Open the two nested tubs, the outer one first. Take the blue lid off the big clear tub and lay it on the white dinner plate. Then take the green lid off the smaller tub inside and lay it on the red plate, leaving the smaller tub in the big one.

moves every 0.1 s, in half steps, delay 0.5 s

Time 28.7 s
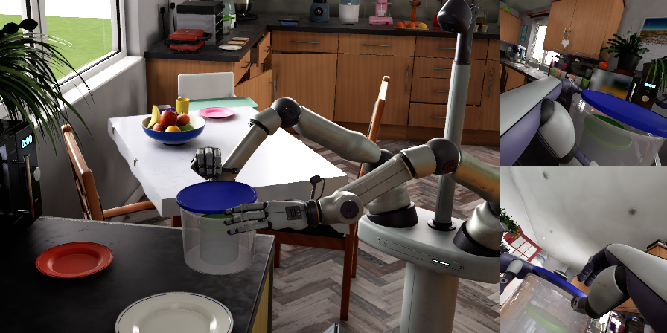C521 R481670675509531406503405469030t517528637i525575638m505575638r486575634 L502682641422547541560539570106t517527627i530370627m506368628r481369624

R500500500499500502500t500506500i500495500m500495500r500495500 L567488476507482498500t500503498i500497498
Rt500506499i500495500m500495500r500495500 L533496489m500499499
Rt500507499i500495500m500495500r500495500 L507500498500498500500
Rt500503499i500499500m500499500r501494500 L500500500500500500500
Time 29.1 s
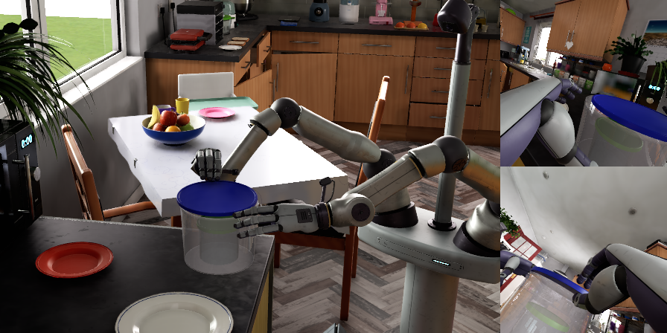C521 R481671676510531406503405469016t517535637i524568638m505568638r487568634 L509681633420546539557538572106t517528626i530370627m506370629r481369624

Rt500511496i500495498m500498498 L499500502
Rt502520493i499491496m500496497r500497499
Rt502526489i499486494m500493496r500496498
Rt502524490r500495498
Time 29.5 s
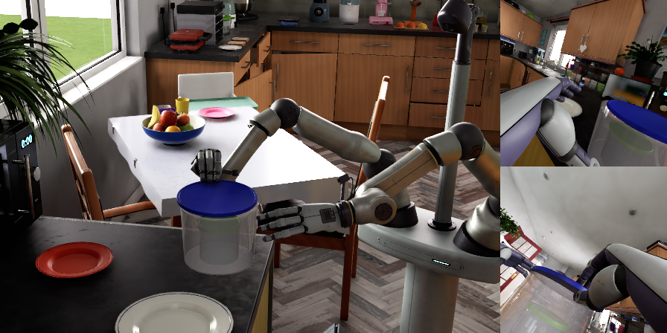C521 R481672676509531405503405469007t517539638i523563638m506563638r487562634 L519679629417545533550535579106t517532624i531366625m505365625r480366621

Rt502523491r500495498 L497500500
hold
hold
hold
